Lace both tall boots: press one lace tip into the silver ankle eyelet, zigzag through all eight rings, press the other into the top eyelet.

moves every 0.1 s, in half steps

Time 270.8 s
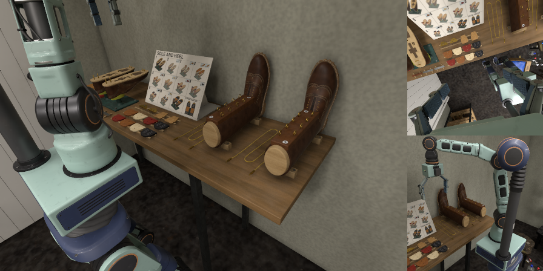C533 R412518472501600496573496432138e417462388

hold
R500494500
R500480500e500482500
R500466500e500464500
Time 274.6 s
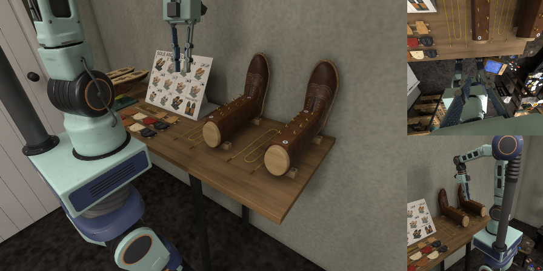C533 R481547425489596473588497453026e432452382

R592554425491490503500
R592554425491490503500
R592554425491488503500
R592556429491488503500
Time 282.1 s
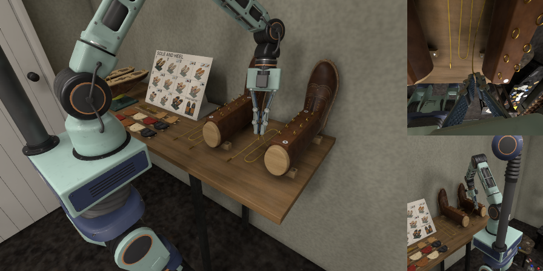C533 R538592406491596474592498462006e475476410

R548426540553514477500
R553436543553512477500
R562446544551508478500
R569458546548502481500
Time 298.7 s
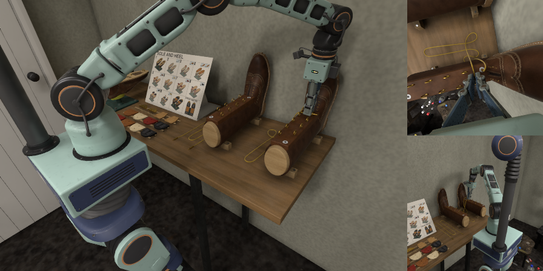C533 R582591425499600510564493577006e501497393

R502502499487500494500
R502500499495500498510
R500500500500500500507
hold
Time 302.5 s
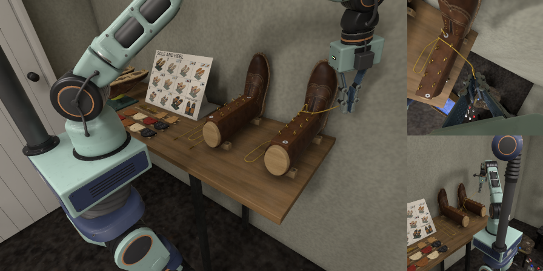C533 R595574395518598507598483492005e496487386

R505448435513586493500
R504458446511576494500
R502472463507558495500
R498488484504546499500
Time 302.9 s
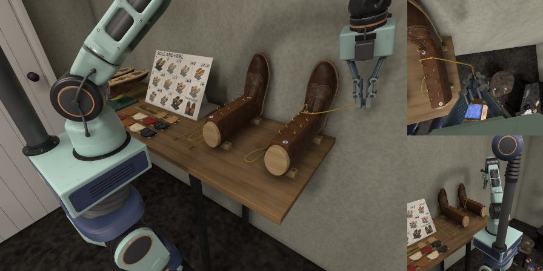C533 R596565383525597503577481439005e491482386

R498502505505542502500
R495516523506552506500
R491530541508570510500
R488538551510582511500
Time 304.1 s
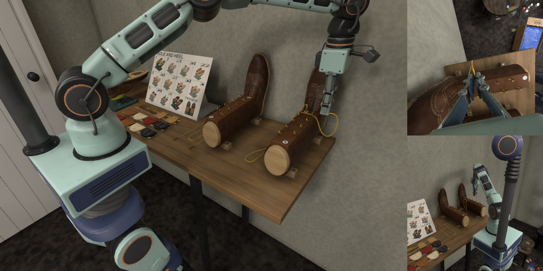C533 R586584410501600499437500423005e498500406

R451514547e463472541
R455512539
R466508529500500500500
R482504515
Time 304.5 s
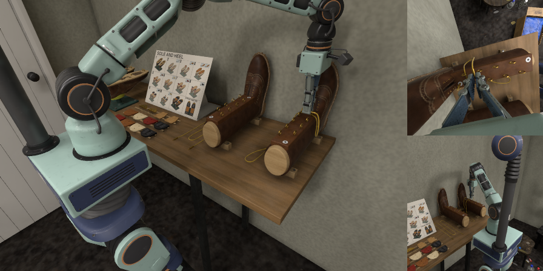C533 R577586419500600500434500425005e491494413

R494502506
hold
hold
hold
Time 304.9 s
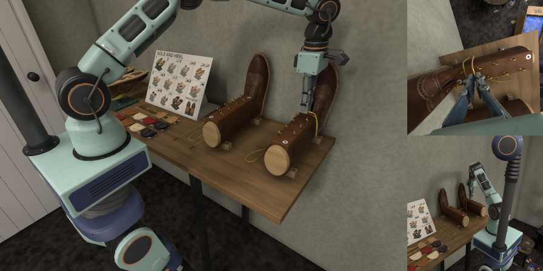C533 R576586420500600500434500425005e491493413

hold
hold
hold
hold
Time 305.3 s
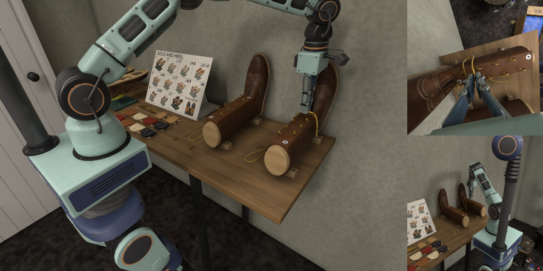C533 R576586420500600500434500425005e491493413

hold
hold
R499510498
R499520498
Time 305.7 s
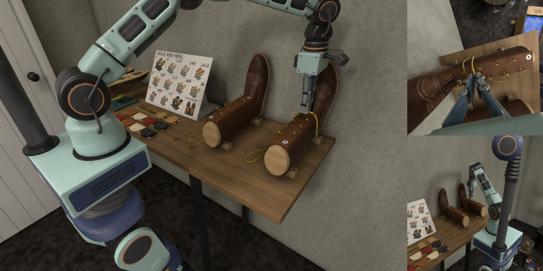C533 R576587420500600500434500425005e491494413

R499526498
R501524497
R501514497
R500504500500500500510
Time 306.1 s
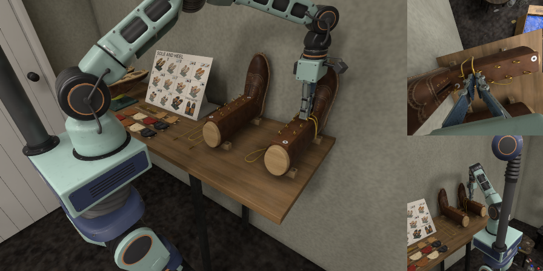C533 R576592419500600500434500425005e492495414

R500500500500500500507
hold
hold
R500496500
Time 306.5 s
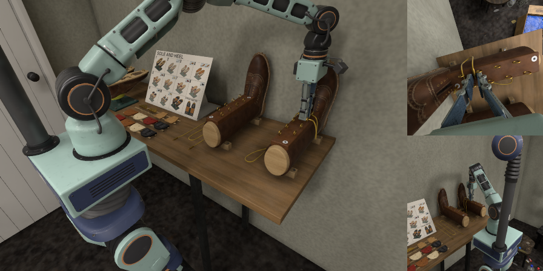C533 R576592419500600500434500425013e492495414

R499478503
R498460501500500500503
R508462493
R519478483
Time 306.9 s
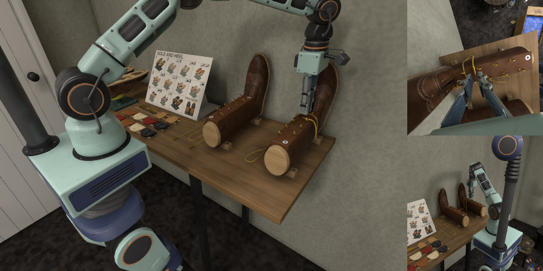C533 R576585419500600500434500425016e491493412

R530498472
R532512472
R521526482
R503536497
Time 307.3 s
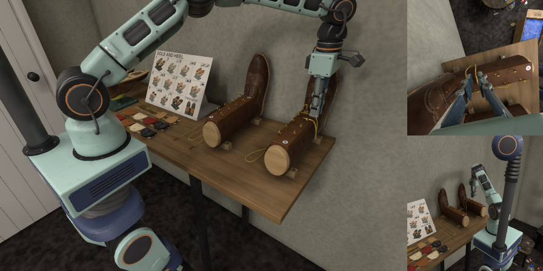C533 R582587414500600500434500425016e496498409

R496532506
R496524506
hold
R500504500
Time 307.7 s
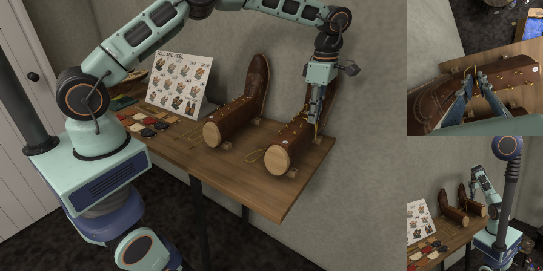C533 R582592414500600500434500425016e496499410

hold
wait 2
R500502500500500500484
hold
hold
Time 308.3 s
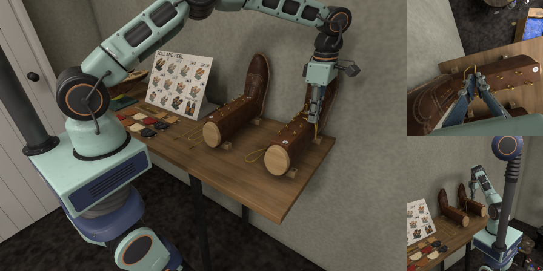C533 R582593414500600500434500424006e496499410

hold
hold
hold
R501496502497500497500
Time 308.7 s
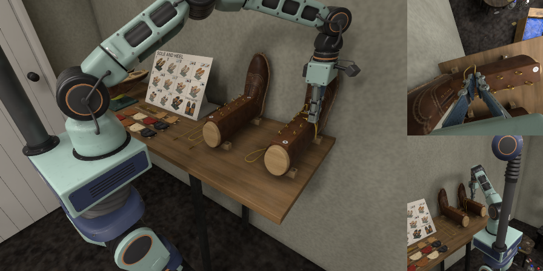C533 R582593414500600500434500425006e496499410

R502490506492500488500
R501484508485500482500
R500480513479500478500
R498482513479500478500
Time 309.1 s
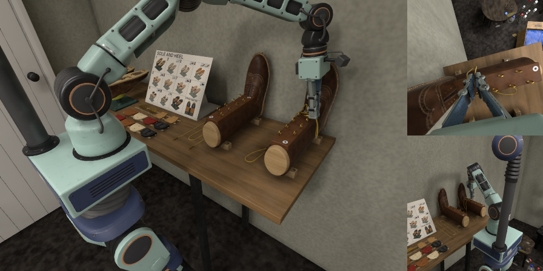C533 R582589417514598488435500424006e489495417

R493488515486500484500
R486496514
R484504514497500499500
R484506516
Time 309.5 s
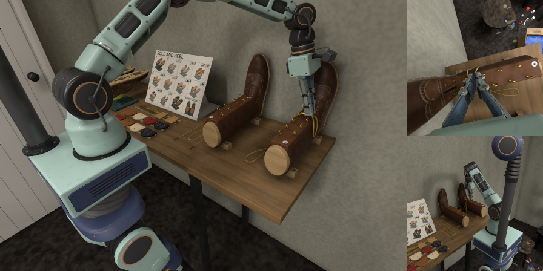C533 R579589420520597483435500424006e482492423

R483508517
R485508512506500506500
R492510507515500518500
R497508503521500524500
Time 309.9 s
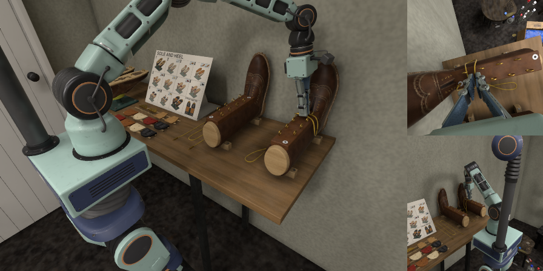C533 R576591422511599489435500424006e484492422

R498508501521500522500
R498504501514500514500
hold
R499500503501500502510
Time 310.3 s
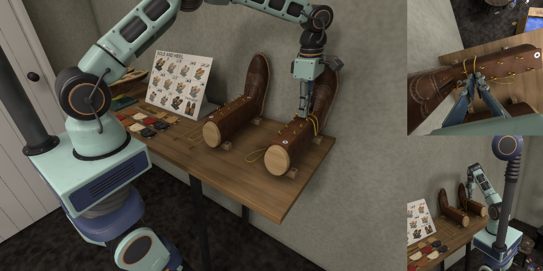C533 R576591422503600498434500424006e490495415

R498500501500500500507
hold
R501500502
R501490502501500502500
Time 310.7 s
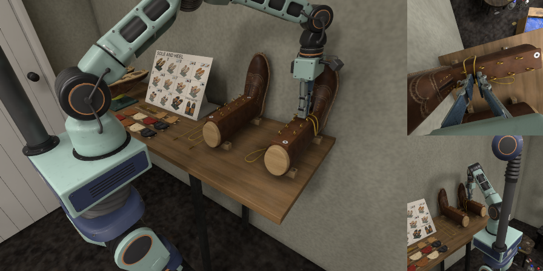C533 R576591422502600498434500424013e490495415

R504474499504500505500
R498466501506500504503
R486472509
R474488522
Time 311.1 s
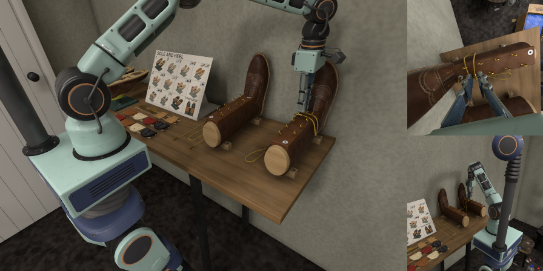C533 R574585424500600501434500424016e490493414

R470504528
R476516521
R490522508
R502524499
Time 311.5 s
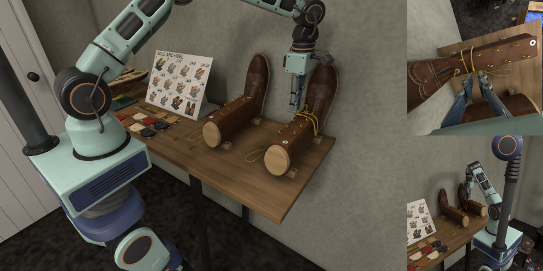C533 R570589427500600500434500425016e487491416

R503524497
R502518499
hold
hold
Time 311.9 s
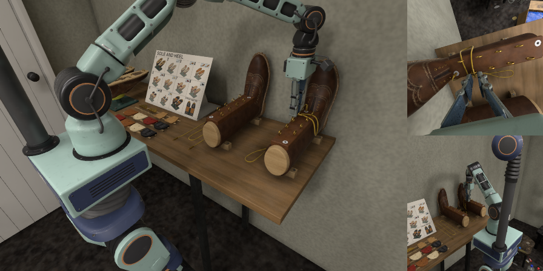C533 R571592427500600500434500424016e488492417

hold
hold
hold
hold
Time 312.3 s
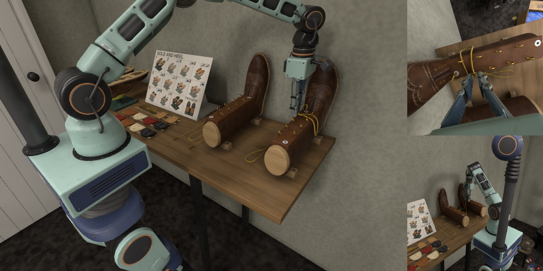C533 R571592427500600500434500424016e488492417

R500500500500500500484
hold
hold
hold
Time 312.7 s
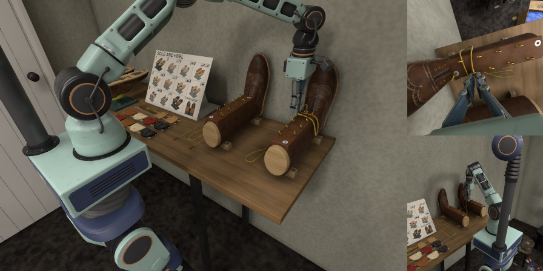C533 R571592427500600500434500424006e488492417

hold
hold
R495500504
R487496511
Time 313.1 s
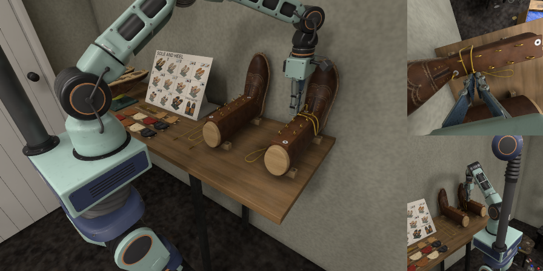C533 R570592428500600500434500425005e487492417

R475490519500496500500e478486516
R461482527500486500500
R450470526498466501500
R441458519498438501500
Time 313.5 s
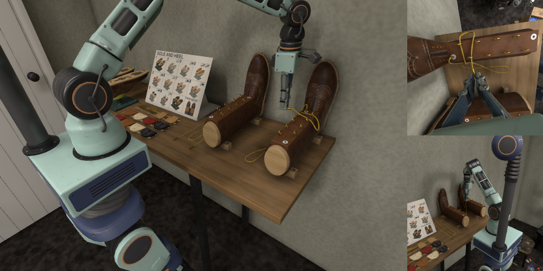C533 R561587433500600500450500413005e480486419

R437450514500418500500
R438446511500412500500
R438446511498412501500
R438448511498412501500
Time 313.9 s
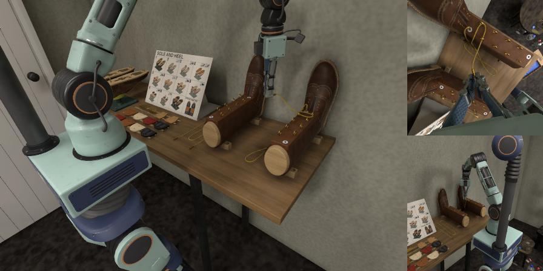C533 R547575435501600500514500401005e469473412

R438448509499412503500
R438446509499412503500
R450454507498424501500
R465470504498444501500
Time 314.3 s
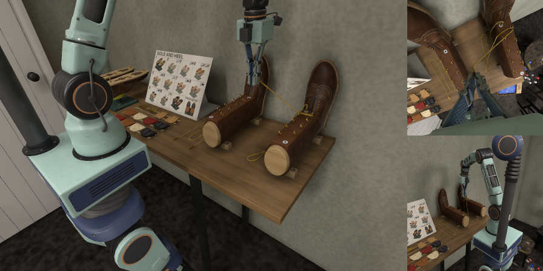C533 R536565437501600500564500423005e459464404

R485490501499454503500
R505504496501454502500
R524518489500446500500
R541530483499430498500
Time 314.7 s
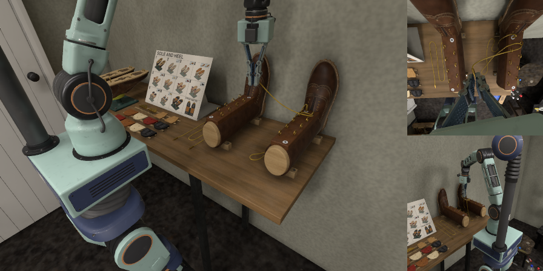C533 R537566436500600500591500459005e461464402

R548540481499416498500
R552542479499412498500
R551540478499412498500
R551540478499410498500
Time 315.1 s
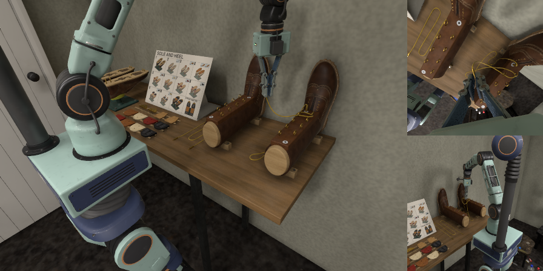C533 R548575431500600500597500524005e472469401

R550538478499412498500
R549538476500412500500
R551532471500428500500
R551526465499460498500
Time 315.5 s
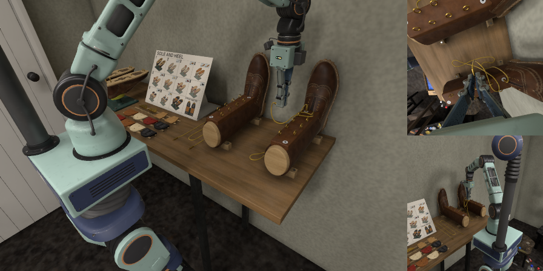C533 R560583425499600500569501573005e483477397

R552520460499482498500
R551514459
R544510461
R532508470
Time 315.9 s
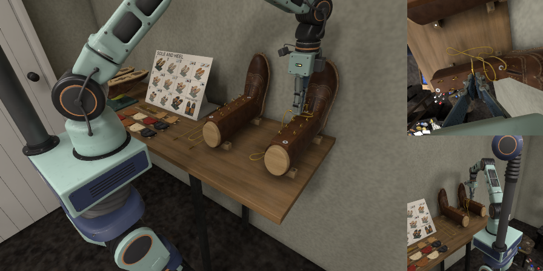C533 R570586417499600500565501576005e490483394

R520504484
hold
R502500499
hold
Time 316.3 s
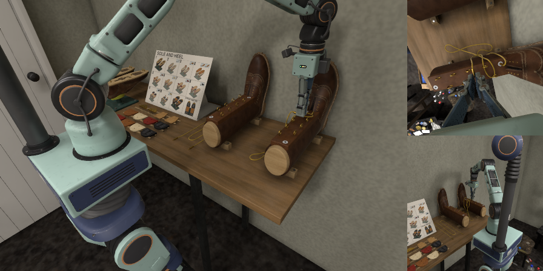C533 R571586416500600500565500576005e492485393

hold
hold
hold
hold
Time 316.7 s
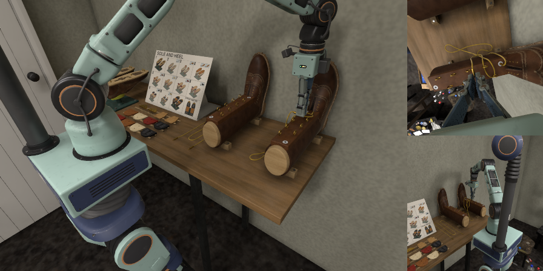C533 R571586416500600500565500576005e492484393

hold
hold
hold
R500510500
R498520501502500499500
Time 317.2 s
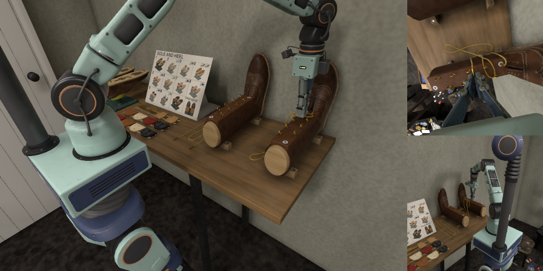C533 R571588416500600500565500576005e492485393

R499526503
R499522503
R499514503
R498504501500500500510
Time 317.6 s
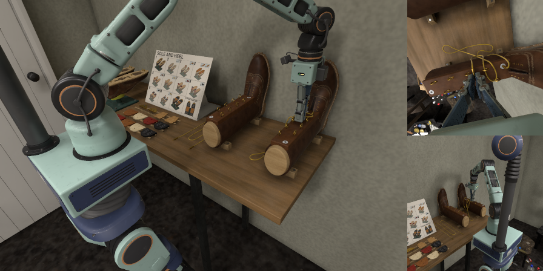C533 R571592416500600500565499576006e493486393

R499500498500500500507e498500507
hold
hold
R500496500
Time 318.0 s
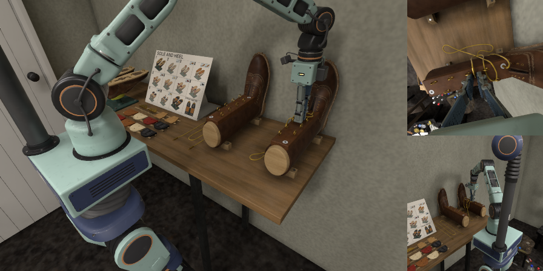C533 R571592416500600501565500576013e493486394

R502478499
R500460500500500500503
R490464508
R479478518
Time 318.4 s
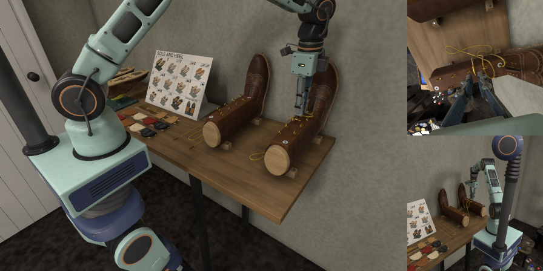C533 R570585417500600501566499576016e491483394

R470496528
R468510528
R480528516
R499536503
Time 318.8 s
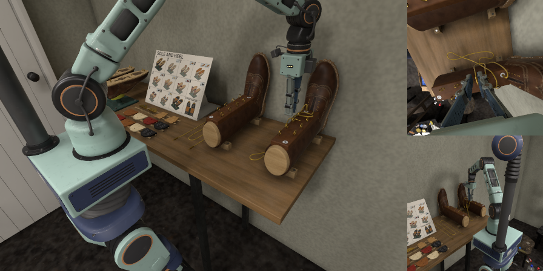C533 R565587421500600500565499576016e488481396

R507534495
R505524496
R500510500
R500504500
hold
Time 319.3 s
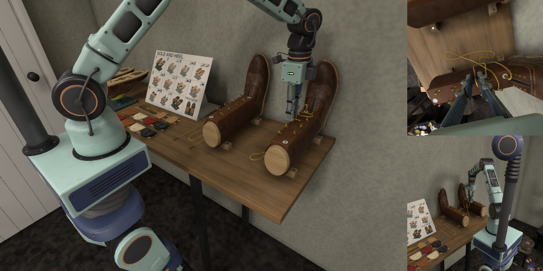C533 R566592421500600500565500576016e490483396

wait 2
R499502503
R499500503
R499498503
R499498503500500500484
R500500500
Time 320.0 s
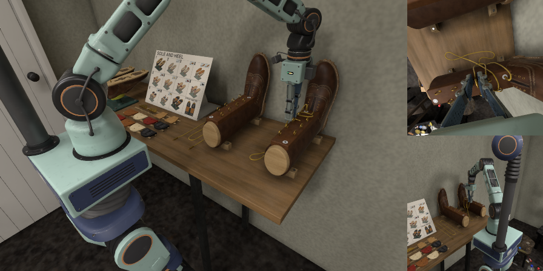C533 R565592421500600500565500576014e490483396

hold
hold
hold
hold
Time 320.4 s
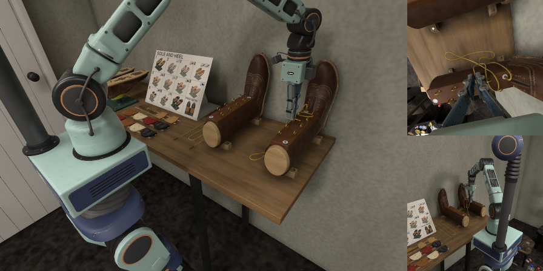C533 R565592421500600500565500576006e490483396

R500498500501500502500
R503492501507500508500
R507488502514500514500
R511484500518500521500
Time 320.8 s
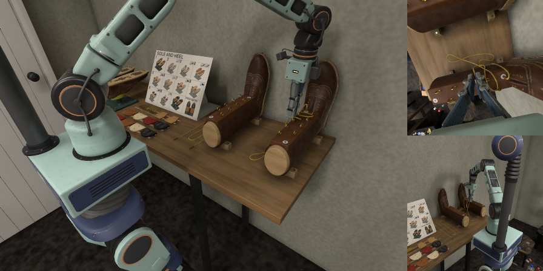C533 R566590421492599507566500576006e492485394

R511482500521500524500
R514488497517500519500
R516496490510500511500
R517502488
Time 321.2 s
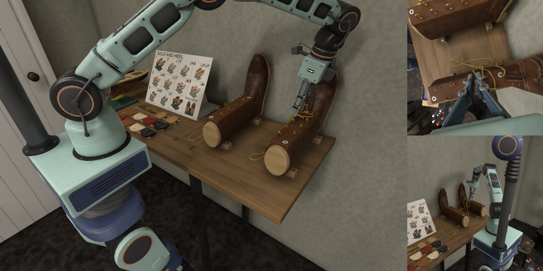C533 R570588420480596517566500575006e501494388

R518506485
R517508483
R518508485499500496500
R513508489490500489500
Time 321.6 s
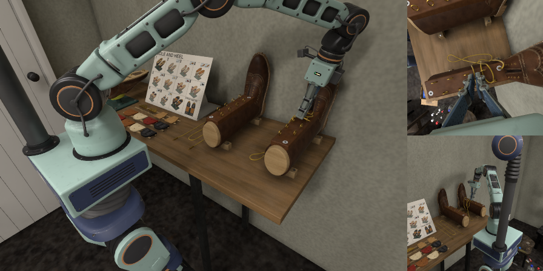C533 R573590417482597516566500575006e503498387

R506508494482500479500
R502506499481500477500
R501504497483500481500
R503504497490500489500
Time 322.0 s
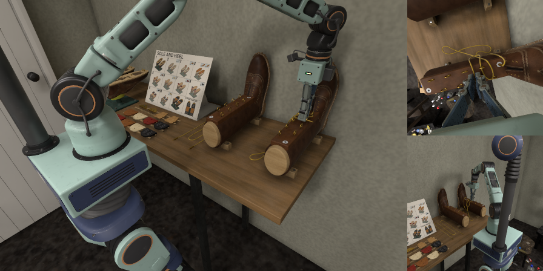C533 R574591416497600503565500576006e497490392

R502502499496500495510
R502500499500500500507
hold
R499500498
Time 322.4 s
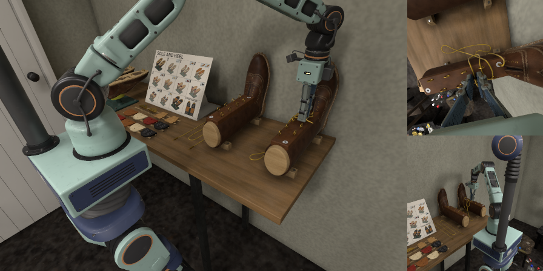C533 R574591417497600503565499576013e496489393

R499498498
R498482501497500497500
R496466501494500494503
R506466494
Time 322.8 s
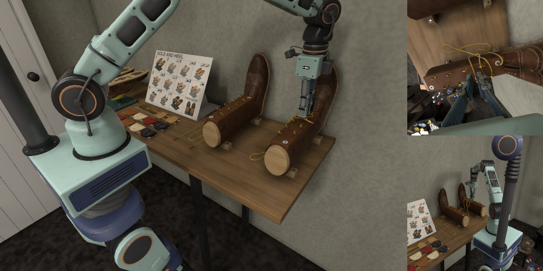C533 R574586416500600500565500576015e494487394

R517480483
R531500474
R531512474
R518522485
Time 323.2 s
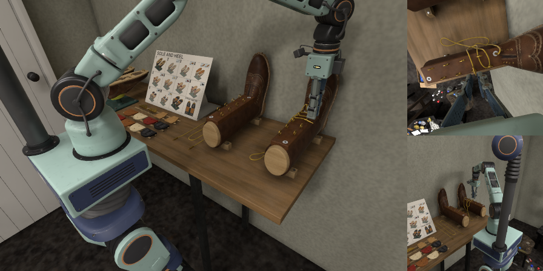C533 R580587411500600500565500576016e497490392

R503526497
R495526504
R498520505
R499512503
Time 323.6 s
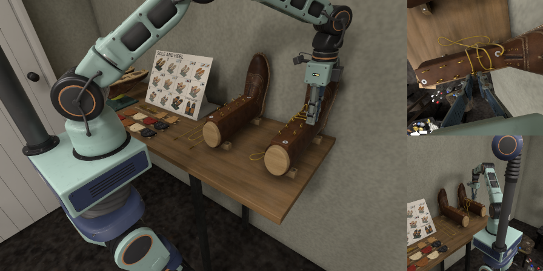C533 R579592412500600500565500576016e498492392

hold
hold
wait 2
R502500499
R503502497
